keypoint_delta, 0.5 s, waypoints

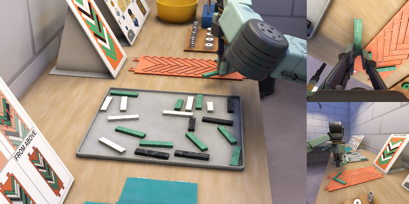R 203 534 1253, -3 100 6, -51 -6 86, 14. Base. Camera 586, 0 46 89, 100 -1 0

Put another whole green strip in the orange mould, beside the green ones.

R491497515507498517503502464
